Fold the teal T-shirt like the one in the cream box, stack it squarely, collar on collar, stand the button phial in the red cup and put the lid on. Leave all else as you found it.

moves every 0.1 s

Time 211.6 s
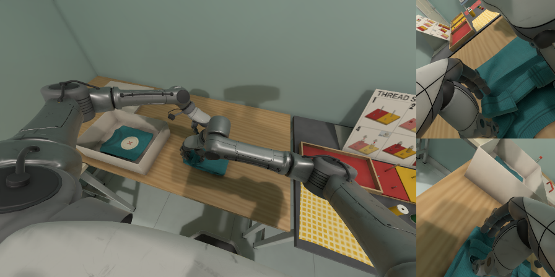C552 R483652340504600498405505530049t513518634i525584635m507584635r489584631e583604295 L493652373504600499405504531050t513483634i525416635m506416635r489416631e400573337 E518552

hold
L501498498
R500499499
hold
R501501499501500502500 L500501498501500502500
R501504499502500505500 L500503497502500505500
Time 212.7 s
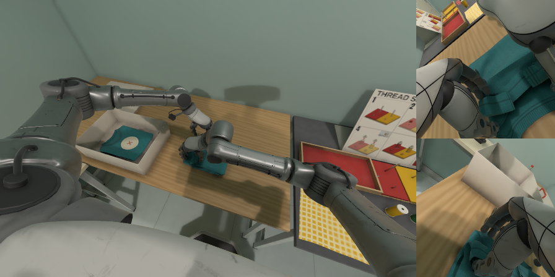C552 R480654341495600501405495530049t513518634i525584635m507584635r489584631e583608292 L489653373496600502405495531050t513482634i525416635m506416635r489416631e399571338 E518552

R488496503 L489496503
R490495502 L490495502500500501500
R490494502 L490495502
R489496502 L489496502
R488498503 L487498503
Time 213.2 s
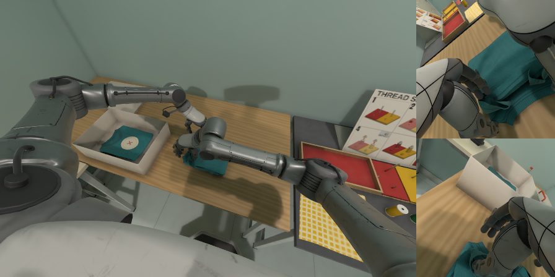C552 R474652343495600501405495530049t513518634i525584635m507584635r489584631e577607294 L483651375495600502405495531050t513482634i525416635m506416635r489416631e396569336 E518552

R487500503 L487499503
R487500503 L488500503
R489502503 L489502502e498499499
R490505502 L490505502e499500499
R491506502 L490506502
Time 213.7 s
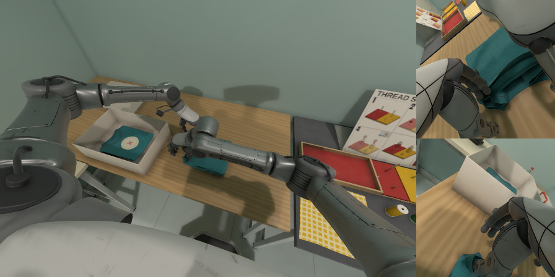C552 R467654345495600501405495530049t513518634i525584635m507584635r489584631e571607296 L477652377495600501405495531050t513482634i525416635m506416635r489416631e394568335 E518552

R490505501 L491505502
R491502502 L491502502
R491498502 L491499502
R493495501 L492495501
R495493500 L495492500
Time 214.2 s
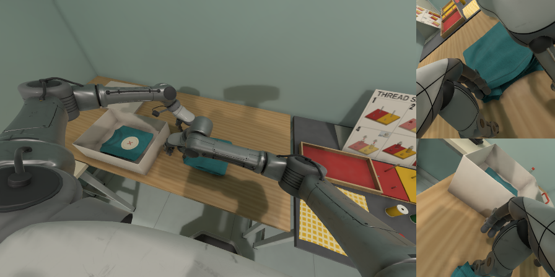C552 R462655346495600501405495530049t513518634i525584635m507584635r489584631e566606297 L472654378495600501405495531050t513482634i525416635m506416635r489416631e392568333 E518552

R497489500 L498489500
R499486499 L499487500
R500489499 L499489499
hold
hold
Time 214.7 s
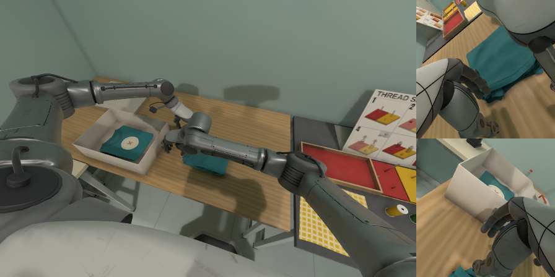C552 R461650347495600501405495530049t513518634i525584635m507584635r489584631e565605298 L470649379495600502405495531050t513482634i525416635m506416635r489416631e390566333 E518552

L501499499
hold
R500497499 L501497499
R500492498e499492501 L501492499e502493502
R501485498e499485501 L500485499e502486502
R501479499e499479501 L501479498e502481501
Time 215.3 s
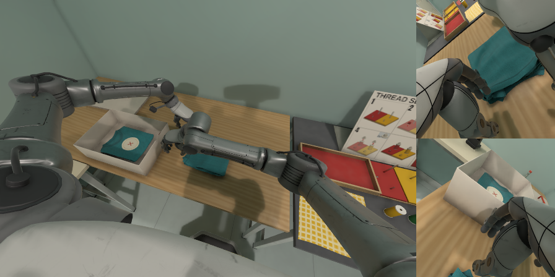C552 R461650346495600501405495530049t513518634i525584635m507584635r489584631e565603298 L471649379495600501405495531050t513482634i525416635m506416635r489416631e391564333 E518552

R501474499e499477502 L501474498e501479501
R500474499e499477502 L501474499e501480501
R501478499e499479501 L501477499e502481501
R501479499e498479500 L501479499e502482501
R501477499e498477501 L501477499e502480501
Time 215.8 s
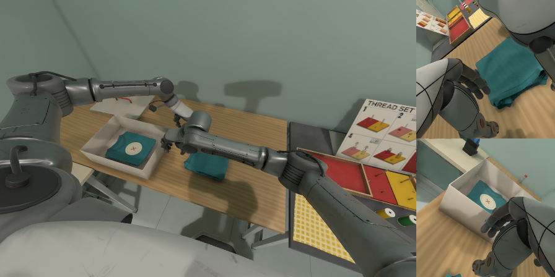C552 R461648347495600501405495530049t513518634i525584635m507584635r489584631e566603298 L471647379495600502405495531050t513482634i525416635m506416635r489416631e390563333 E518552

R500477498e498477501 L500477498e502480501
R500477498e499477501 L500477498e502480501
R501478498e498478501 L501478498e502481501
R501478499e498478501 L501478499e502481501
R501480499e498479500 L501479499e502482501
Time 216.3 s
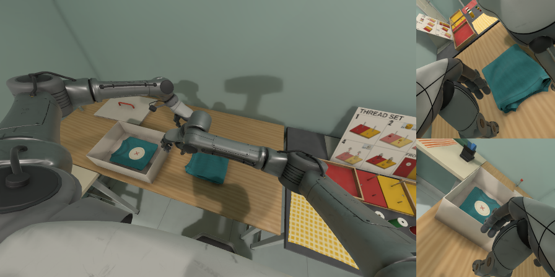C552 R461648347495600501405495530049t513518634i525584635m507584635r489584631e566604299 L471647379495600501405495531050t513482634i525416635m506416635r489416631e390565333 E518552

R500478499e498478501 L501478499e502480501
R500478498e498478501 L500478498e502481501
R501478498e498478501 L500478498e502481501
R501480498e498479500 L501480499e503482501
R501485499e498481499 L501484499e504484502
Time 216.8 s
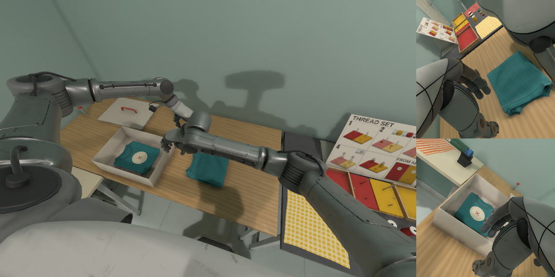C552 R461648346495600501405495530049t513518634i525584635m507584635r489584631e566603298 L470647378495600501405495531050t513482634i525416635m506416635r489416631e390564333 E518552

R501491499e498487500 L501491498e503491501
hold
hold
hold
hold
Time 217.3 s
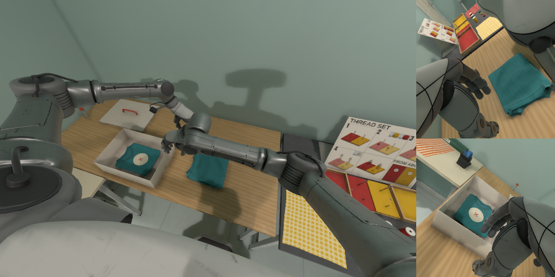C552 R461650347495600501405495530049t513518634i525584635m507584635r489584631e565604298 L471649378495600501405495531050t513482634i525416635m506416635r489416631e391566333 E518552

hold
B499502498
B497508493
L500498499 B494516484
B491525475
B488534467
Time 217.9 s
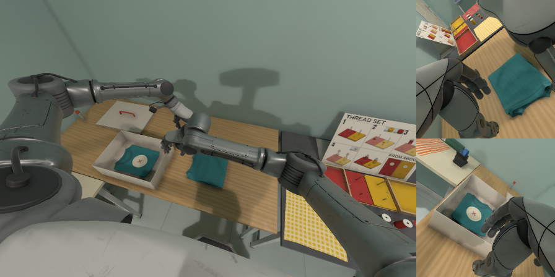C552 R460650347495600501405494530049t513518634i525584635m507584635r489584631e564604298 L470649378495600501405495531050t513482634i525416635m506416635r489416631e389565333 E518552

B485542460
B482549454
B481554448
B480557445
B480560443
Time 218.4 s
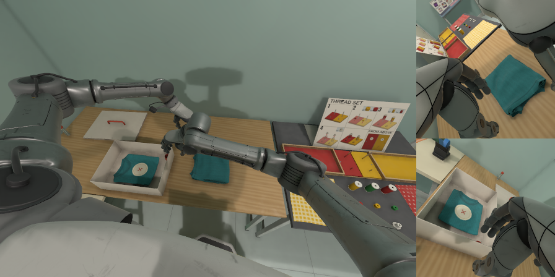C552 R461650347495600501405495530049t513518634i525584635m507584635r489584631e565604298 L470649379495600501405495531050t513482634i525416635m506416635r489416631e390566333 E518552

B480561442
B480560442
B480557445
B482553449
B483548454
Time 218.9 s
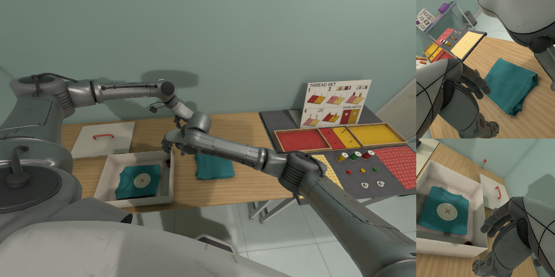C552 R461650347495600501405495530049t513518634i525584635m507584635r489584631e566604298 L471649379495600501405495531050t513482634i525416635m506416635r489416631e391566334 E518552

L502499499 B485541460
B488533467
B491525476
B494516485
B497507493
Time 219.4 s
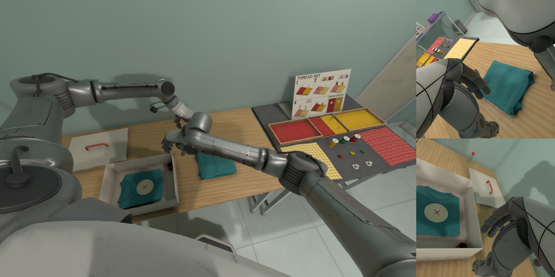C552 R462650347495600501405495530049t513518634i525584635m507584635r489584631e566604298 L471649379495600501405495531050t513482634i525416635m506416635r489416631e392566334 E518552

hold
hold
hold
hold
hold
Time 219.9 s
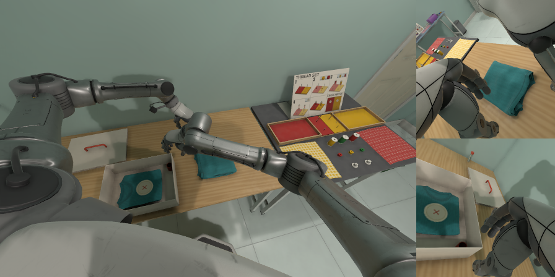C552 R461650347495600501405494530049t513518634i525584635m507584635r489584631e565604298 L470649379495600501405495531050t513482634i525416635m506416635r489416631e390566333 E518552

R503499498500502500500 L502499499
R507499497500504500500 L505499500
R510500496499506500500 L507500502500499500500
R511500495499506500500 L507500502
R512501495499507499500 L507500503
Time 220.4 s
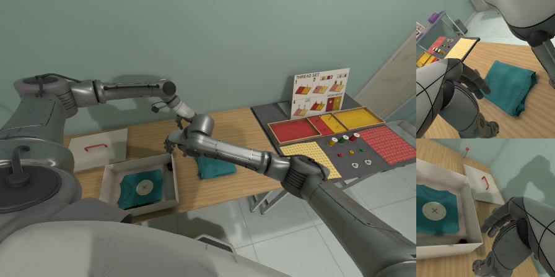C552 R464650346495600501407495536049t513518634i525584635m507584635r489584631e568607296 L472649379495600501405495530050t513482634i525416635m506416635r489416631e392566334 E518552

R512501495499508499500 L508501503500499500500
R513501495499509499500 L509501503
R514502495499509499500 L509501503500499501500
R516502494499510499500 L510502504500499501500
R517502494499511499500 L511503504500498500500
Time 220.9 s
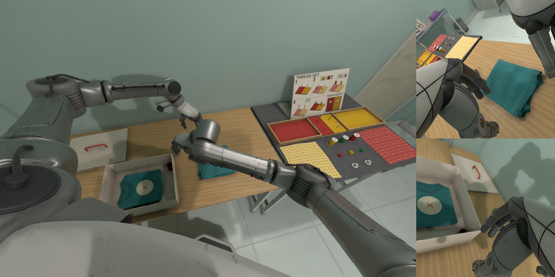C552 R472651344496600499415497552049t513518634i525584635m507584635r489584631e573612291 L477651382494600500404495528050t513482634i525416635m506416635r489416631e397568336 E518552

R518503494499512498500 L512503504
R518504494498513498500 L513503504499499500500
R519503494498514499500 L513503504499498500500
R520504495498514499500 L514504504500498500500
R521505495498514498500 L515505503
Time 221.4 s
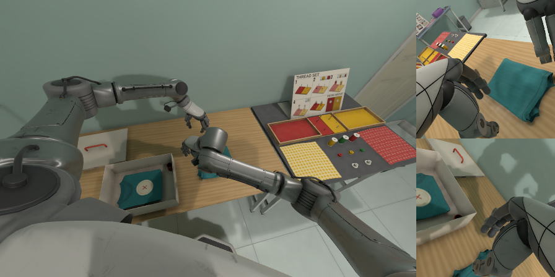C552 R480653341498600497429500570049t513518634i525584635m507584635r489584631e577619283 L483653385495600499403495525050t513482634i525416635m506416635r489416631e403571339 E518552

R521505495499515498500 L516505502500498500500
R521505496499515498500 L516506502
R521506497498516498500 L516506502500498501500
R522506497498517499500 L517507501500498501500
R523507497498517500500 L519508500500498501500e521506507
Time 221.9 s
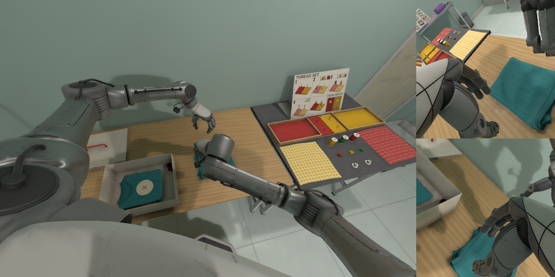C552 R493657340499600494454505589049t513518634i525584635m507584635r489584631e579625275 L492657387494600498403495522050t513482634i525416635m506416635r489416631e410575342 E518552

R524508498498518500500 L521509500500498501500e523505507
R524508499498518500500 L521509500500498502500
R524509498499518500500 L522511499500498502500
R524510498499518501500e503509486 L523512499500498502500
R524511499499518501500 L523513499500498502500
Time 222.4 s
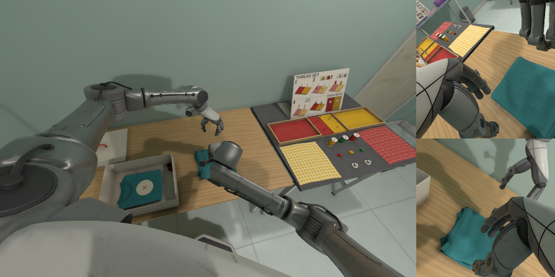C552 R505662339494599491486508599049t513518634i525584635m507584635r489584631e580631266 L503664388491599496402492519050t513482634i525416635m506416635r489416631e422579344 E518552

R525511499498519500500 L522513499500498502500
R524512499498519500500 L522513499500498502500
R523512499499518500500 L521514498500497501500
R521512499499518501500 L519514498500497501500
R520512499499518501500 L517513498500498502500
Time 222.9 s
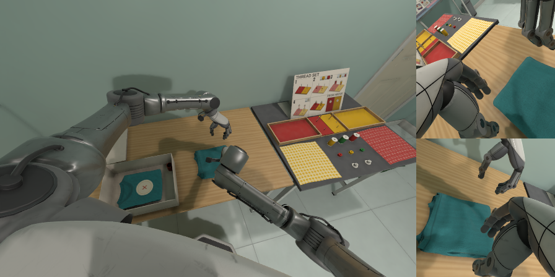C552 R516668340490599491517511598049t513518634i525584635m507584635r489584631e579635258 L513671388488599494402489515050t513482634i525416635m506416635r489416631e434584345 E518552

R518511499499517500500 L516512498500498502500
R517511499499517500500e495503495 L514511497500498502500
R516511500499517500500 L511510496
R514511500499516501500 L509509497500499501500
R512511500499515501500 L508509496500499501500
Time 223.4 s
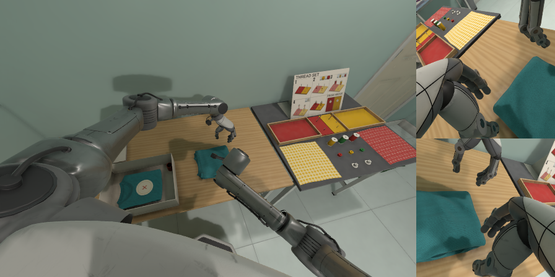C552 R526675340485599493549514586049t513518634i525584635m507584635r489584631e575638253 L520678387485599492402486512050t513482634i525416635m506416635r489416631e444588344 E518552

R510510502499514500500 L508508496500499501500
R509510504500513500500 L507508496
R508510505500512500500 L506507495500499501500
R507509507500512501500 L506507495
R506508508500511501500 L505506495
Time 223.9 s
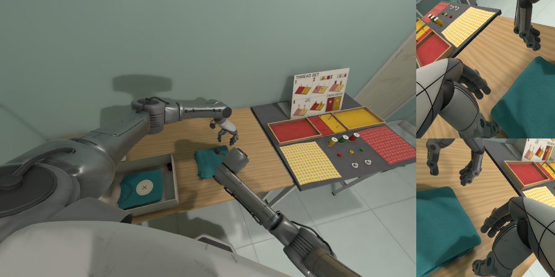C552 R530681343482598495568516571049t513518634i525584635m507584635r489584631e569639253 L524683386483598492402484510050t513482634i525416635m506416635r489416631e449591343 E518552

R506508508500510500500 L504505494
R505508508500510500500 L504504495500499501500e508499498
R504507507500509501500 L503504495
R503506507500508501500 L503504496
R503506506500507500500 L502504495
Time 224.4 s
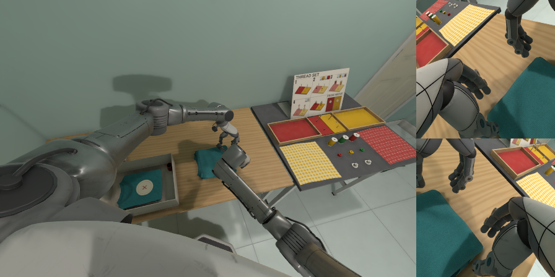C552 R533685348480598498579518558049t513518634i525584635m507584635r489584631e564638256 L526686384483598491402483509050t513482634i525416635m506416635r489416631e452592342 E518552

R502505505501506500500 L501502496500499501500
R502504505501505500500 L501502496
R502503504500505500500 L501501496
hold
hold
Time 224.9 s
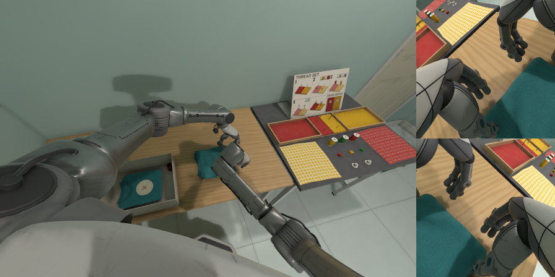C552 R534688351480598499584518551049t513518634i525584635m507584635r489584631e561638258 L526688382482598491402483508050t513482634i525416635m506416635r489416631e452593341 E518552

L500499499
hold
hold
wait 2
L500498498
L499498497
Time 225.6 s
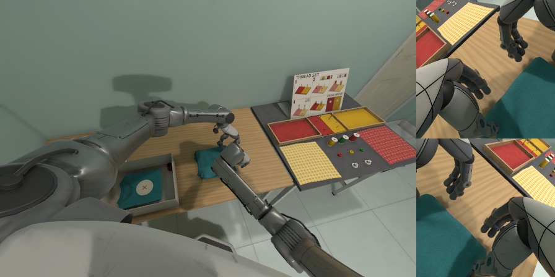C552 R533688351480598500584518551049t513518634i525584635m507584635r489584631e561638258 L526688382482598491402483508050t513482634i525416635m506416635r489416631e452593341 E518552

hold
hold
hold
R503502501499500503500e505498505 L503502500501500503500
R505505502498500505500 L504505501501500505500
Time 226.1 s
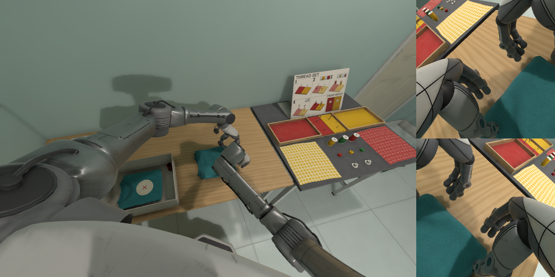C552 R534688351477597499584520551049t513518634i525584635m507584635r489584631e562637258 L527688383479597491402480508050t513482634i525416635m506416635r489416631e454593341 E518552

R506506501497500506500 L504506501501500507500
R505506501496500506500 L503506500501500507500
R503507501496500506500 L502506499501500507500
R502507500497500506500 L501506499501500507500
R501508499498500505500 L500506498501500506500
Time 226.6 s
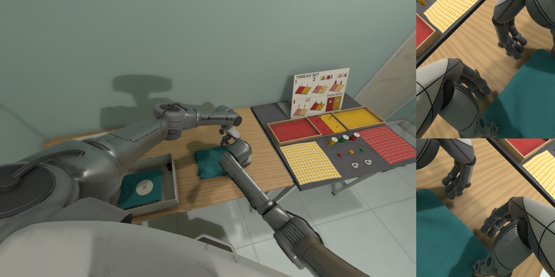C552 R535692352467594492581533549049t513518634i525584635m507584635r489584631e563637259 L527692383468594492406468508050t513482634i525416635m506416635r489416631e465593339 E518552

R500509499498500504500 L500507498501500505500
R498508499498500504500 L498508497501500505500
R497507499498500503500 L496507497501500505500
R496504498498500503500 L495504496
R494501498 L494500496501500502500
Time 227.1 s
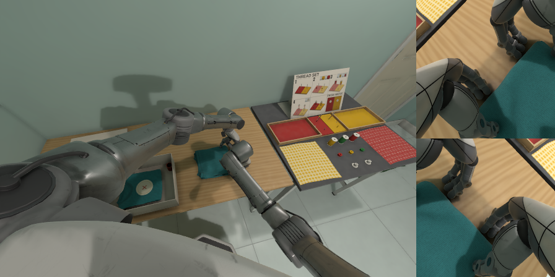C552 R533696351461591488579540548049t513518634i525584635m507584635r489584631e562636260 L525696383461592493408461508050t513482634i525416635m506416635r489416631e471595336 E518552

R492499497 L492498496
R491499497500500501500 L490498496500500501500
R491499497 L490499496500500501500
R492499497 L491498496
R493499497499500500500 L492498496
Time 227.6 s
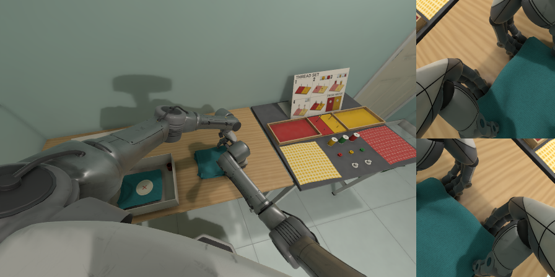C552 R529696350460591488578541547049t513518634i525584635m507584635r489584631e560637260 L521696382459591493409460507050t513482634i525416635m506416635r489416631e465595338 E518552

R493499498 L493498496
R493499498e501497505 L493498497
R494499497e505497505 L493499497
R495499497e506497505 L493499497
R495499498e504497505 L494499497
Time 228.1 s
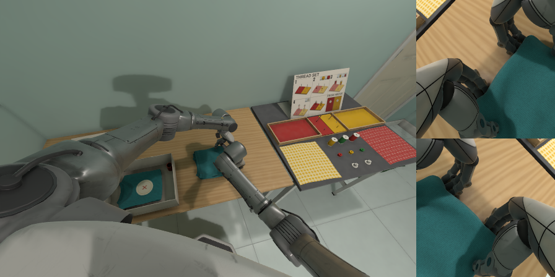C552 R526696350460591488578541547049t513518634i525584635m507584635r489584631e561636261 L517696381459591493409460507050t513482634i525416635m506416635r489416631e460595339 E518552

R497499499e502498504
Re501498503
hold
L500498498
hold
hold
